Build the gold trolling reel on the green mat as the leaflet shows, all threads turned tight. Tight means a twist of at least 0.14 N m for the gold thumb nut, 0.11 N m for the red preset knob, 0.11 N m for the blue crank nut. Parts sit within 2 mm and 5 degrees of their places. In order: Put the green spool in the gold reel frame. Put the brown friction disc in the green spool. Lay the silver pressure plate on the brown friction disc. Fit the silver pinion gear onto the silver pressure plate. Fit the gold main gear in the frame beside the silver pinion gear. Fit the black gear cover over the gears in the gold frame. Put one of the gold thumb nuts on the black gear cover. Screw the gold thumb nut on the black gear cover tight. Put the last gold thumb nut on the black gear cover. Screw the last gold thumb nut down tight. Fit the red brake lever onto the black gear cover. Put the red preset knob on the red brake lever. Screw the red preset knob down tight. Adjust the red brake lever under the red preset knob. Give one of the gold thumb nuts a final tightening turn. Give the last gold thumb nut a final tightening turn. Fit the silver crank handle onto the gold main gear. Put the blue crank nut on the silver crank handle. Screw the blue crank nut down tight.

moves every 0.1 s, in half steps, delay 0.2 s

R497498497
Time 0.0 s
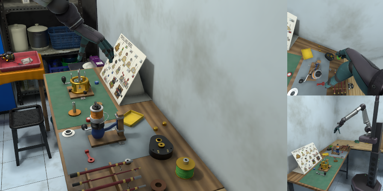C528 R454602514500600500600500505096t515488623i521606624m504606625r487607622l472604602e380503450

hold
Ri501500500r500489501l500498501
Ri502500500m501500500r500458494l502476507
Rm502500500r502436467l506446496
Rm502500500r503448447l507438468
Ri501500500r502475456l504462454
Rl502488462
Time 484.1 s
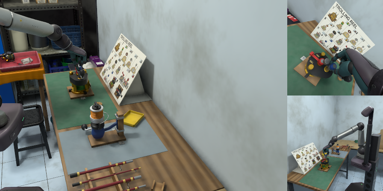C528 R415654614500600500585500552001t503535625i528557626m506545569r490542562l479540556e343567532

Ri494491496
Rt512509497i493490496
Rt512510497
Rt512511496i495488496
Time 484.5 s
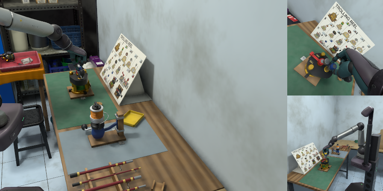C528 R415654614500600500585500552006t507532625i524560626m506545569r490542562l479540556e343567532

Rt510513496i497487496
hold
Rt502498500i498502500
Rt501495500i499504500
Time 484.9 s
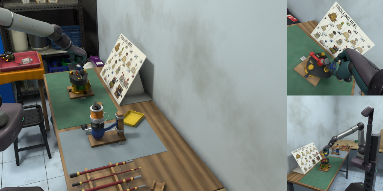C528 R415654614500600500585500552009t515530625i516563627m506545569r490542562l479540556e343567532

Rt498495499i500504499
Rt493497500i506501499
Rt487502500i512498500
Rt485506500i514494500
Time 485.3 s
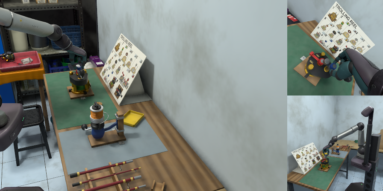C528 R415655613500600500585500552015t516526624i516566626m506545569r490542562l479540556e343567532

Rt490508500i510492500
Rt498510500i502491499
Rt506512499i495489497
Rt510513498i493487496
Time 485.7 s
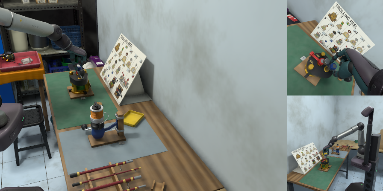C528 R415654613500600500585500552007t500531624i531560626m506545569r490542562l479540556e343567532

Rt511507499i494490497
Ri495491497
Rt511507498i494491496
Rt511508498i494491496
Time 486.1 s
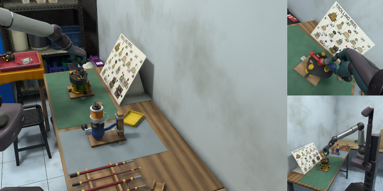C528 R415654613500600500585500552002t503535624i528558626m506545569r490542562l479540556e343567532

Rt511509497i493490496
Rt512510497i494490496
Ri494489496
Rt511512496
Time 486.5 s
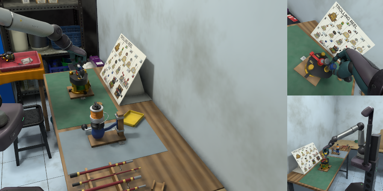C528 R415655614500600500585500552007t508531625i522561626m506545569r490542562l479540556e343567532

hold
Rt504499500i498500500
Rt501496500i498503500
Rt500495500i499504500
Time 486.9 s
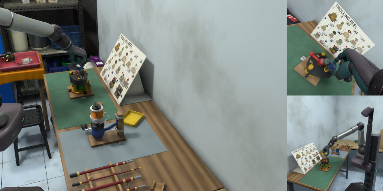C528 R415655614500600500585500552009t516530624i516563626m506545569r490542562l479540556e343567532

Rt495496499i503502499
Rt489500500i510499500
Rt485505500i514495500
Rt487508500i513493500
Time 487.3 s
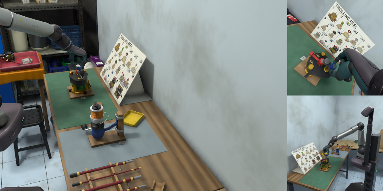C528 R415654613500600500585500552016t514525624i517566626m506545569r490542562l479540556e343567532

Rt494509500i505492499
Rt504511499i498490498
Rt509512499i493487497
Rt512508499i494490497
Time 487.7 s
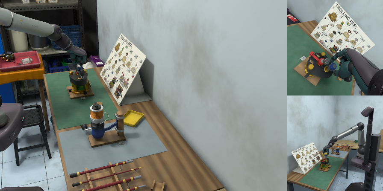C528 R415654613500600500585500552004t500533625i530559626m506545569r490542562l479540556e343567532

Ri494491497
Ri494491496
Rt511508498i494491496
Rt512509497i494490495
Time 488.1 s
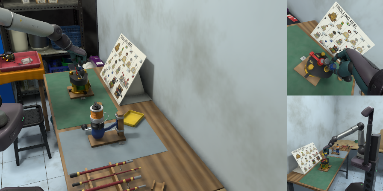C528 R415654614500600500585500552002t504534625i527558626m506545569r490542562l479540556e343567532

Rt512509497i494490496
Rt512510497i494489496
Rt511512496i495488496
hold
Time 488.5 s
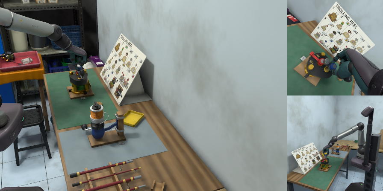C528 R415655614500600500585500552008t509531625i521562626m506545569r490542562l479540556e343567532

Rt504499500i497500500
Rt502497500i499502500
Rt501495500i499504500
Rt498496499i501503499
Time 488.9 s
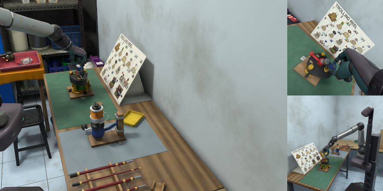C528 R415655613500600500585500552011t516529625i515564627m506545569r490542562l479540556e343567532

Rt492499499i507501499
Rt486503500i513497500
Rt485507500i514493500
Rt491508500i509492500
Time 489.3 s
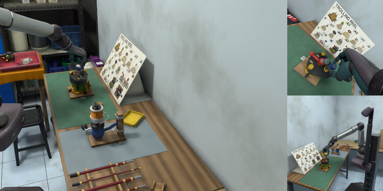C528 R415654613500600500585500552015t512525624i519567626m506545569r490542562l479540556e343567532

Rt500510500i500490499
Rt508512499i495488497
Rt510512498i493487496
Rt510507499i494491497
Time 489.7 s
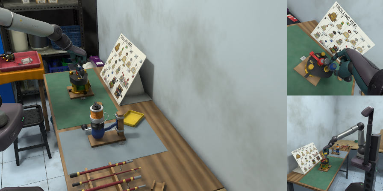C528 R415654613500600500585500552002t501534624i530558626m506545569r490542562l479540556e343567532

Rt511507499
Ri494491496
Rt512508498i494491496
Rt512509497i493490496
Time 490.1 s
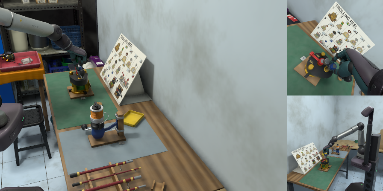C528 R415654614500600500585500552003t504534624i527558626m506545569r490542562l479540556e343567532

Rt512510497i493489496
Rt511511496
Rt510513496i497487496
hold
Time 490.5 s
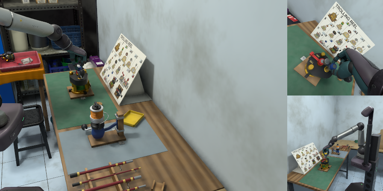C528 R415654614500600500585500552008t510530625i519562627m506545569r490542562l479540556e343567532

Rt503498500i498501500
Rt502495499i499504499
Rt500495499
Rt494497500i504502500
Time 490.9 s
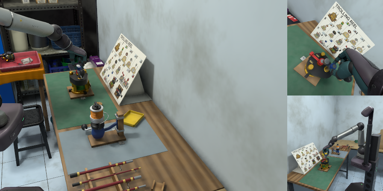C528 R415654613500600500585500552011t516529625i516564627m506545569r490542562l479540556e343567532

Rt488501500i510499500
Rt485506500i514495500
Rt488508500i511492499
Rt496509500i504491499
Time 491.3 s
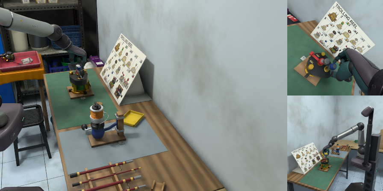C528 R415655613500600500585500552015t508526624i522566626m506545569r490542562l479540556e343567532

Rt505511499i497489498
Rt510513499i493487497
Rt511508499i494490497
hold
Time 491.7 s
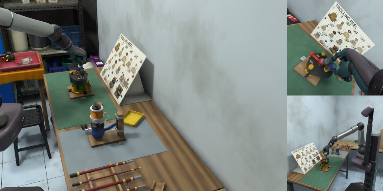C528 R415654614500600500585500552001t502535624i529557626m506545569r490542562l479540556e343567532

R499500497t511507498i495491496
Rt511508498i494491496
Rt512508498i493491496
Rt512509497i493490496
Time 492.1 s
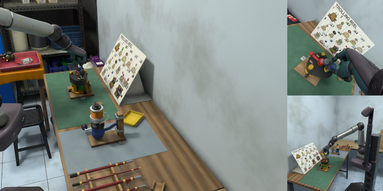C528 R415654614500600500585500552003t504534624i527558626m506545569r490542562l479540556e343567532

Rt512511497i494489496
Rt511512496i495488496
Rt509513496i498487496
Rt504499500i498500500
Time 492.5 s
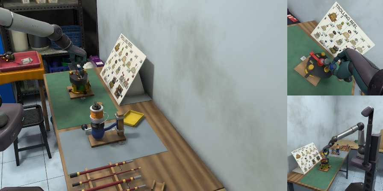C528 R415655614500600500585500552009t511530625i518563626m506545569r490542562l479540556e343567532

Rt502496500i499503500
Rt501495500i499504500
Rt497496499i502503499
Rt491499500i509500500
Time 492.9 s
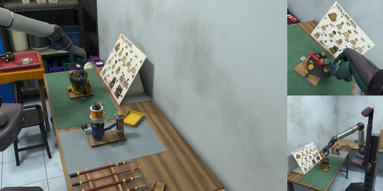C528 R415655613500600500585500552013t516528625i515565627m506545569r490542562l479540556e343567532

Rt485504500i514496500
Rt485507500i513493500
Rt492509500i507492499
Rt502511499i499490498
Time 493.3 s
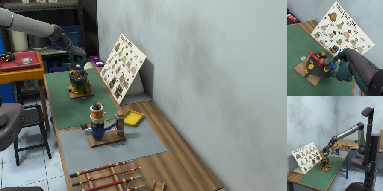C528 R415655613500600500585500552013t505527625i526565627m506545569r490542562l479540556e343567533

Rt509513499i494488497
Rt510512498i493487496
Rt510507499i494491497
Rt511507499
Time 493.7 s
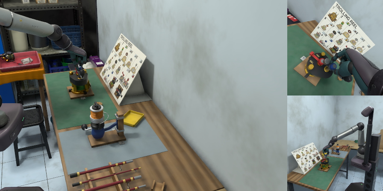C528 R415655614500600500585500552001t502535625i528557626m506545569r490542562l479540556e343567533

Rt511507498i494491496
Rt512508498i494491496
Rt512509497i493490496
Rt512510497i494489496
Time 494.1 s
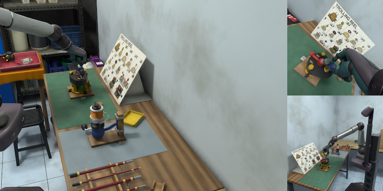C528 R415655614500600500585500552004t505533625i525560626m506545569r490542562l479540556e343567532

Rt511512496i495488496
Rt510513496
hold
Rt502498500i499502500
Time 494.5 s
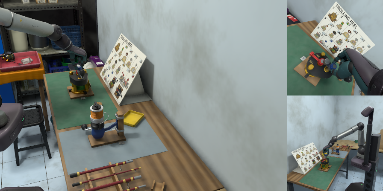C528 R415655614500600500585500552009t513530625i517563626m506545569r490542562l479540556e343567532

Rt501495500i499504500
Rt498495500i500504500
Rt493497499i506501499
Rt487502500i512498500
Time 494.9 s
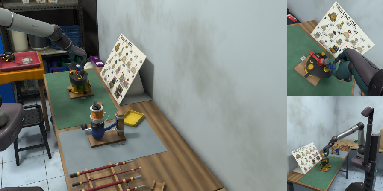C528 R415655613500600500585500552013t517527625i515566627m506545569r490542562l479540556e343567532

Rt484506500i514494500
Rt489508500i510493500
Rt498510500i502491499
Rt507512499i496488497
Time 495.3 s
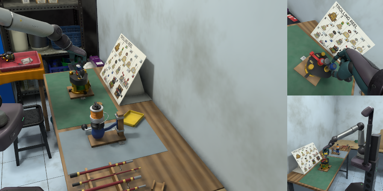C528 R415655613500600500585500552011t502528625i528563627m506545569r490542562l479540556e343567532

Rt510513498i493487496
Rt511507499i494490497
Ri494491497
Rt511507498i494491496
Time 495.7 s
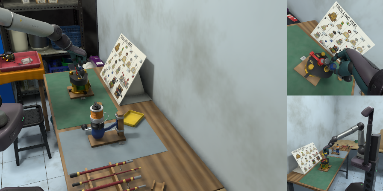C528 R415655614500600500585500552001t502535625i528557626m506545569r490542562l479540556e343567533

Rt511508498i494491496
Rt512509497i494490496
Rt512510497i494489496
Rt512511496i495488496
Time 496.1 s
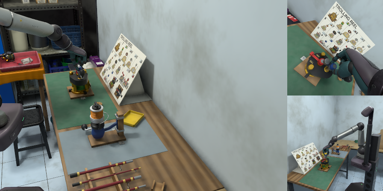C528 R415655614500600500585500552005t506532625i524560626m506545569r490542562l479540556e343567533

Ri496487496
Rt508513496i498487496
Rt503499500i498501500
Rt501496500i498503500
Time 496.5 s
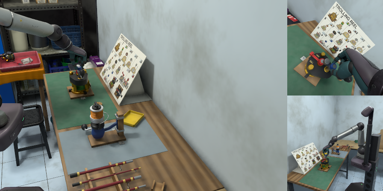C528 R415655614500600500585500552009t515530625i517563627m506545569r490542562l479540556e343567532

Rt500495500i499504500
Rt495496500i503502499
Rt489500500i510499499
Rt485505500i514495500
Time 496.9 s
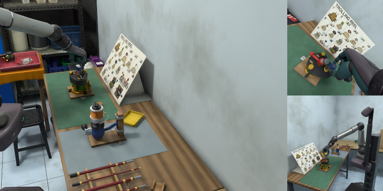C528 R415655613500600500585500552015t516526625i515566627m506545569r490542562l479540556e343567532

Rt487508500i513493500
Rt495509499i506492499
Rt504511499i498490498
Rt510512499i493487497
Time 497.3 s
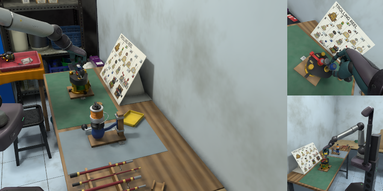C528 R415655613500600500585500552008t500530625i530561626m506545569r490542562l479540556e343567532

Rt511508499i493490497
hold
R499500497t510507498i494491496
Rt511508498i494491496
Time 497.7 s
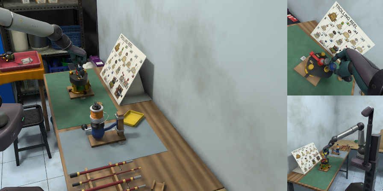C528 R415654614500600500585500552002t503535625i528558626m506545569r490542562l479540556e343567532

Rt512508498i494491496
Rt512509497i494490496
Rt512511497i494489496
Rt511512496i495488496
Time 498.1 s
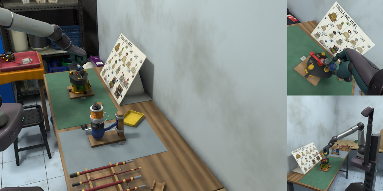C528 R415655614500600500585500552006t507532625i523561626m506545569r490542562l479540556e343567533

hold
Rt504499500i498500500
Rt502497500i499502500
Rt501495500i499504500
